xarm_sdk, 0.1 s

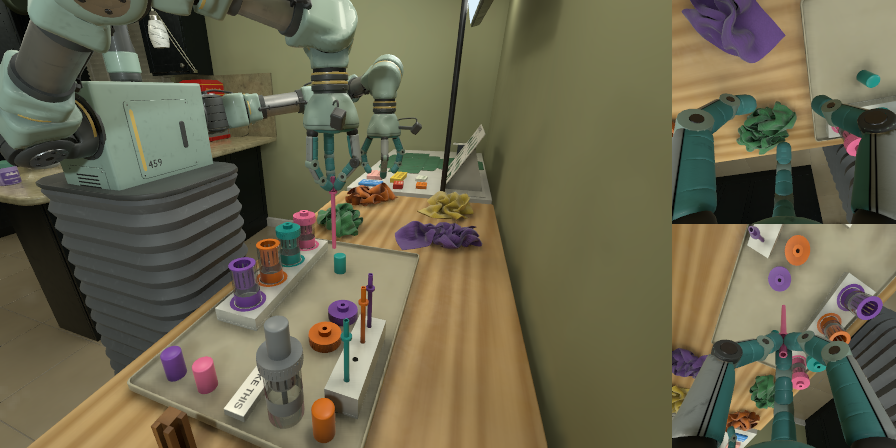R 530 -32 281, 0 0 -100, -100 1 0, 3, tips 0 -10 146, 8 4 146, -8 4 146. L 541 304 229, 0 0 -100, 32 -95 0, 64, tips 0 40 146, 35 -20 147, -35 -20 147. Base. Camera 739 -537 431, -35 85 -39, 93 37 -2
right.set_servo_cartesian([529.7, -32.1, 281.0, -179.8, -0.2, -90.7])
right.set_gripper_position(15)
right.move_thumb(0.0, -10.2, 145.6)
right.move_index(8.1, 4.1, 145.9)
right.move_middle(-7.6, 4.1, 145.6)
left.set_servo_cartesian([540.6, 303.9, 229.4, 179.9, 0.0, 18.4])
left.set_gripper_position(381)
left.move_thumb(0.0, 39.6, 146.5)
left.move_index(34.5, -19.8, 146.7)
left.move_middle(-34.7, -20.1, 147.0)
base.move(0.0, 0.0, 0.0)

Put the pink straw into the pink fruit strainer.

right.set_servo_cartesian([492.2, 27.3, 280.7, -180.3, -0.1, -90.2])
right.set_gripper_position(0)
right.move_thumb(0.0, 1.0, 139.6)
right.move_index(-6.1, -4.6, 136.8)
right.move_middle(7.3, -4.1, 135.8)
left.set_servo_cartesian([540.4, 303.5, 229.4, 179.9, 0.0, 18.4])
left.set_gripper_position(380)
left.move_thumb(0.0, 40.2, 146.3)
left.move_index(34.9, -19.8, 146.7)
left.move_middle(-34.3, -20.0, 147.0)
base.move(-0.2, 0.1, 0.0)
